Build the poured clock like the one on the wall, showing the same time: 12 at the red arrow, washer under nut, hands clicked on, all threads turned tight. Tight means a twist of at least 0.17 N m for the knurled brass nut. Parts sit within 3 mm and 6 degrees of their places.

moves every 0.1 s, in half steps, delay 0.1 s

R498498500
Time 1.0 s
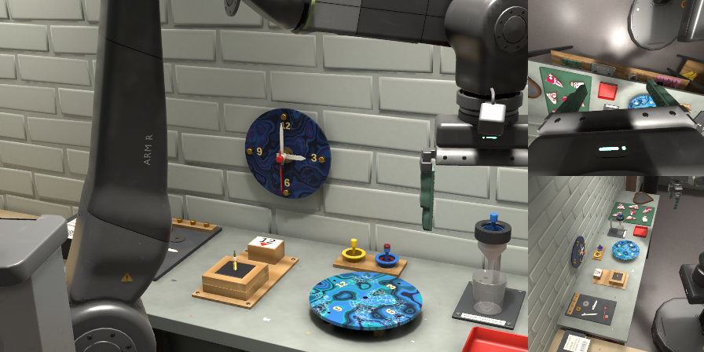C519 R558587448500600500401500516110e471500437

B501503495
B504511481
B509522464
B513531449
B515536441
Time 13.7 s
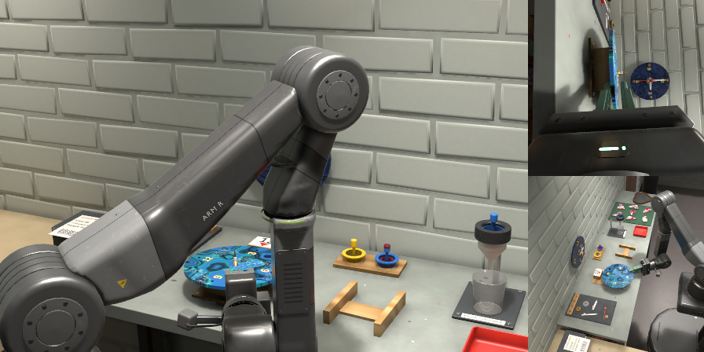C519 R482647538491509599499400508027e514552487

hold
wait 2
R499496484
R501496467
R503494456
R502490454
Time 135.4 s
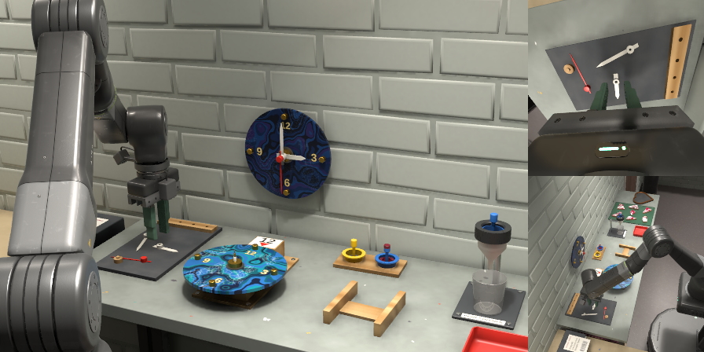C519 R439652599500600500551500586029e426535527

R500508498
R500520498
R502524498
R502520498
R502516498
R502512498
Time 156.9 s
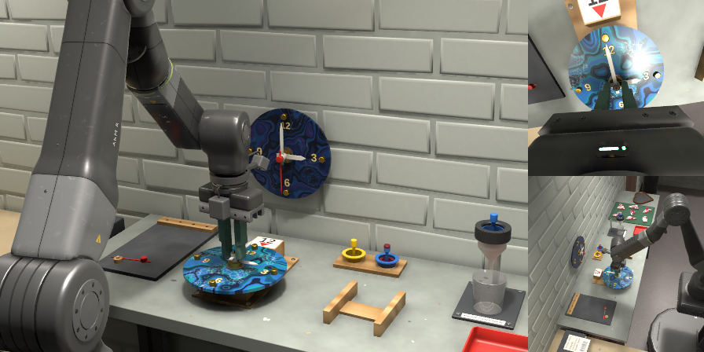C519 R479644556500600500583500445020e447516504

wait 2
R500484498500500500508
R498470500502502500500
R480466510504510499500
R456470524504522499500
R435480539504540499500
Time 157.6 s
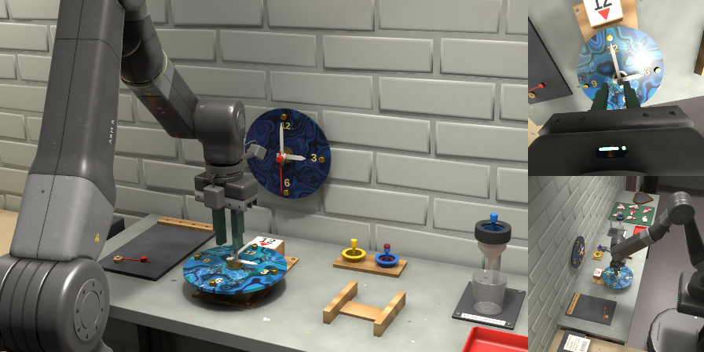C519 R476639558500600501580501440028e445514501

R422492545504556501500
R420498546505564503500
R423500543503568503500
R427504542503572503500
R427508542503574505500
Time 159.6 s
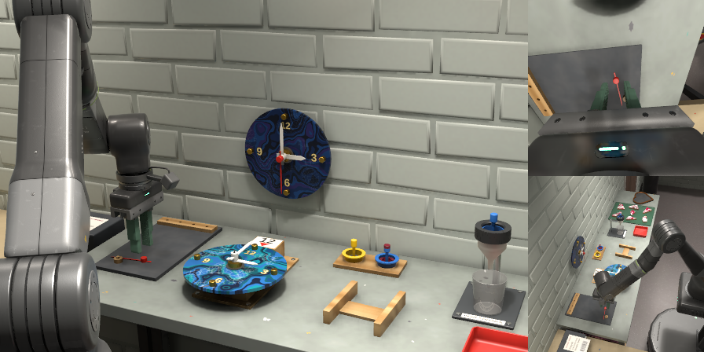C519 R433652584500600500456500410028e422527520

R501522496
R502522498
R502518498
R502512498
hold
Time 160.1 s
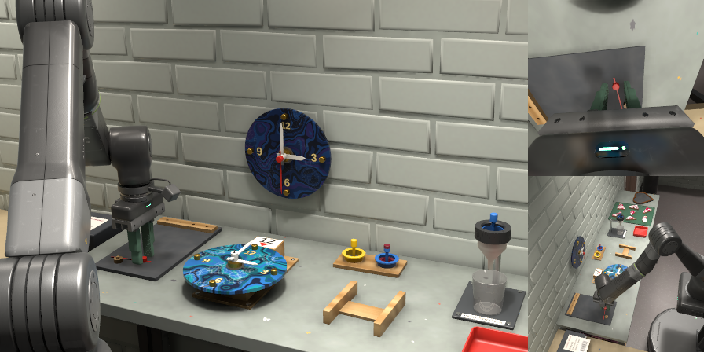C519 R433658584500600500455500411028e422530523

hold
hold
R500498498500500500472
hold
hold
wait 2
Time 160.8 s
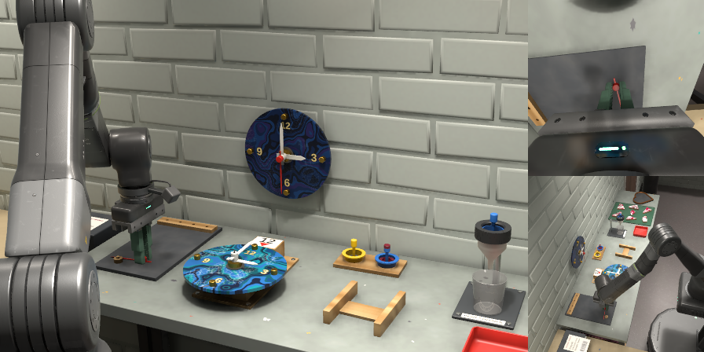C519 R433658584500600500455500411012e422531523

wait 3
R502488498
R503472497502498500500
R510448492506482499500
R521430483508462500500
R546428468506440499500
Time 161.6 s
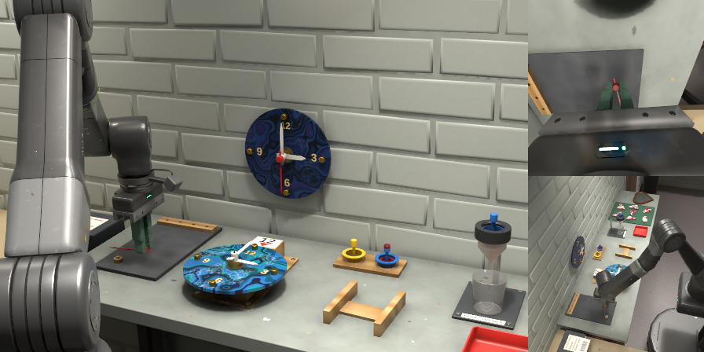C519 R433652584501600502460502408012e423527519

R570436452503424497500
R578454446501418496500
R578470446499416494500
R580482444497416495500
R583488441497420495500
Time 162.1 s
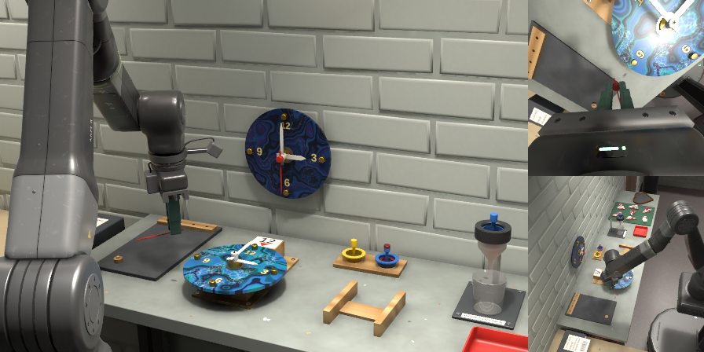C519 R453637570500600505536504407012e432515505

R587492440497426497500
R585498441495436497500
R568506453494456499500
R542512468494476499500
R519508486
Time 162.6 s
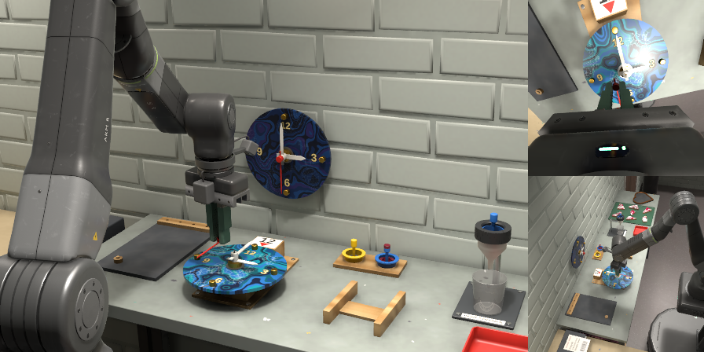C519 R475637556500600501581500441012e442512499

R505502495500498500500
hold
hold
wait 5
R513500501
R524504505500498500500
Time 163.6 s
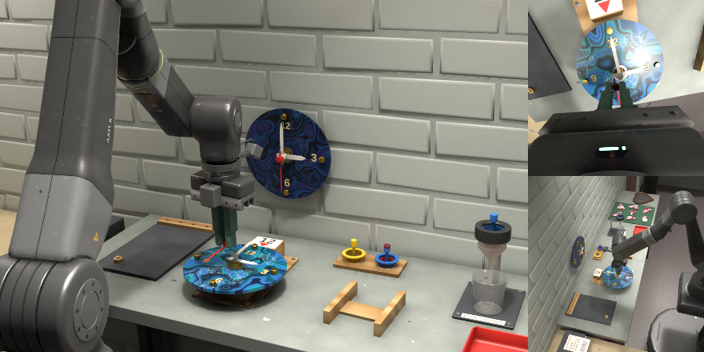C519 R476638555500600500582500443012e444513499

R517508503
R504510499
R500510498
R500512498
R500508498
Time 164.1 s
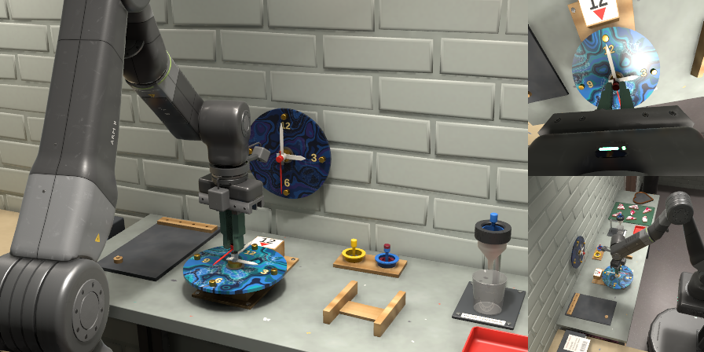C519 R479641556500600500583500443012e446515502

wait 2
R500502498
R500506498
R500508498
R500510498
R500510498
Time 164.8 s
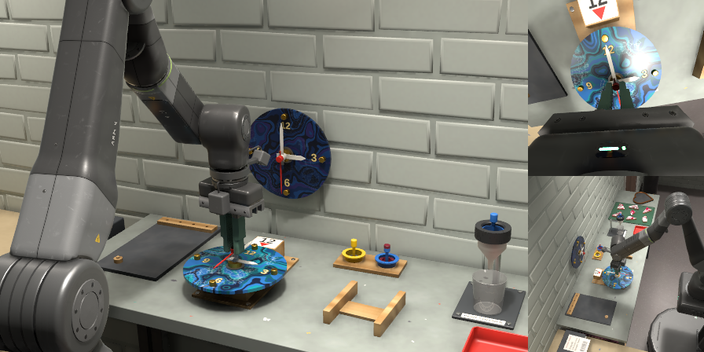C519 R480642556500600500583500443012e447515503

hold
R500506498
R500502498
R500496498
R500492498
hold
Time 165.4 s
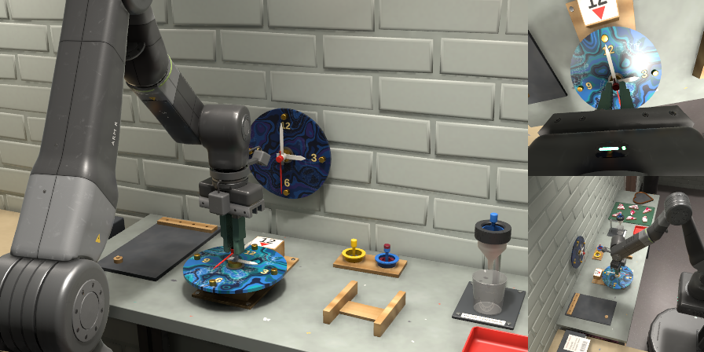C519 R480642556500600500582500443012e446515502

hold
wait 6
R500500498
R500502498
hold
hold
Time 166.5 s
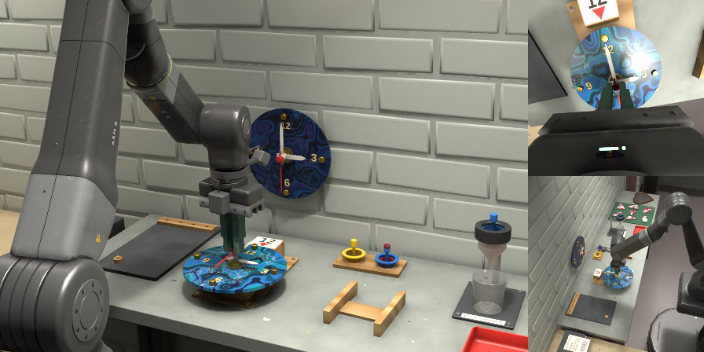C519 R480642556500600500582500443012e446515502

hold
R500498498500500500510
R500498498500500500508
hold
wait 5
R500486498500500500540
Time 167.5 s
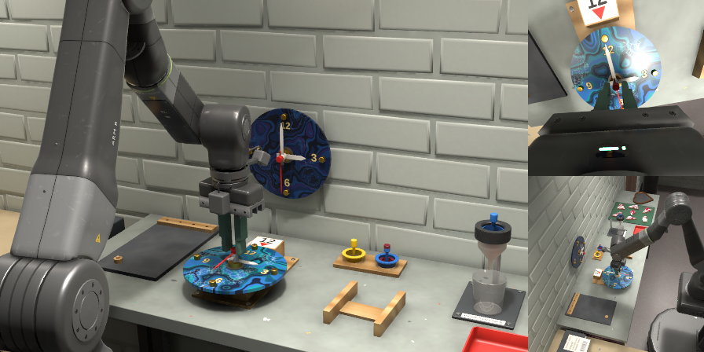C519 R480642556500600500582500443020e446515502

R498472498502500498540
R498462498501506485540
R497458497500510471540
R495460495501510465538
R492466493503512465500
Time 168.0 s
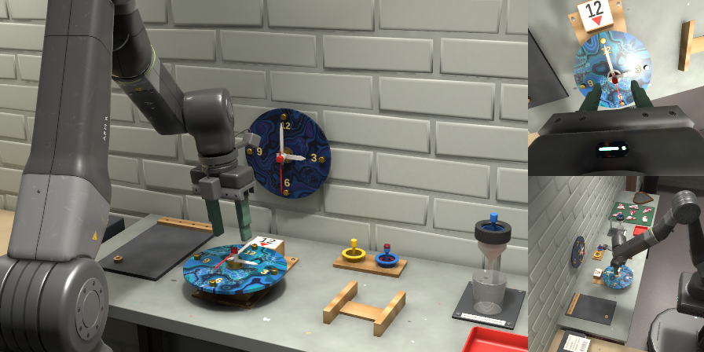C519 R479635556511599500580491440054e442512497

R490470494507512466500
R490472490511510465500
R487474486515508466500
R485476487518508468500
R483478485522506471500
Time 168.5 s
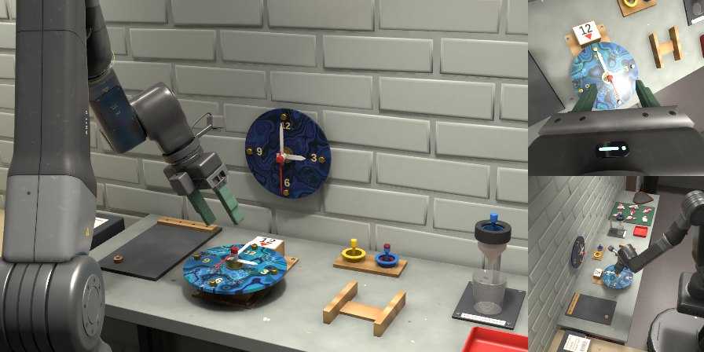C519 R476626553546589506565470430070e433507491

R480480484528504476500
R477482480533504481500
R473486479536502486500
R469490478538502494500
R468492476537500500500
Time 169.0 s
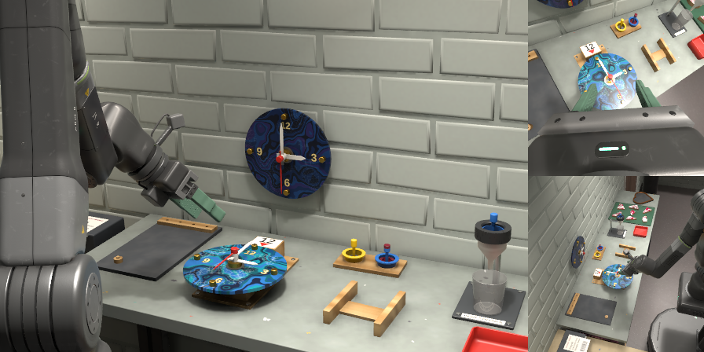C519 R469621549563573527557480421070e429504483

R468494474532498505500
R470498476524498507500
R481500486
R493500497502500502500
hold
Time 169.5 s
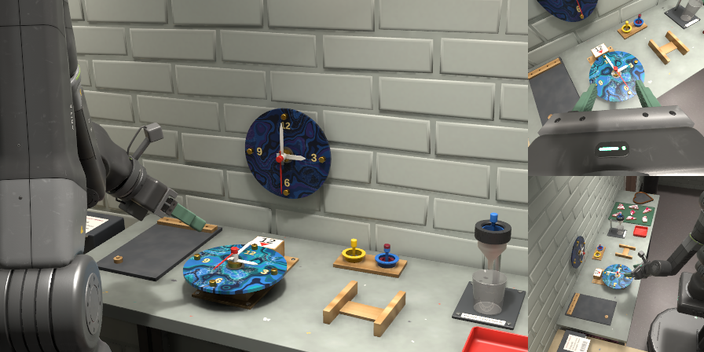C519 R462620543560568543558499419070e429501475

hold
hold
hold
R502500500
hold
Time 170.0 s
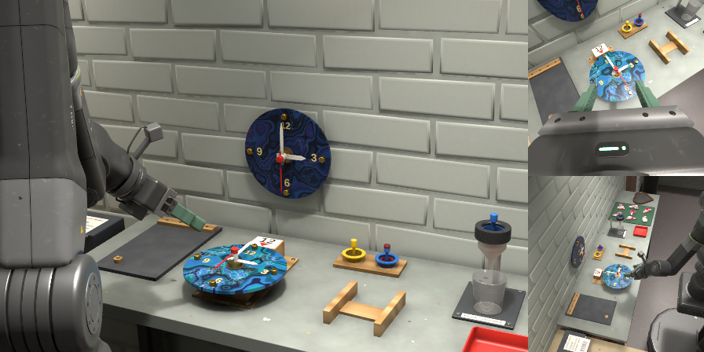C519 R462620544560568543558500419070e429501475

hold
hold
hold
hold
hold
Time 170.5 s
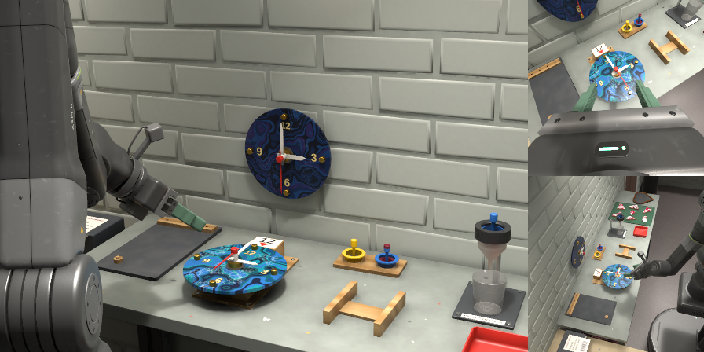C519 R462620544560568543558499419070e429501475

done
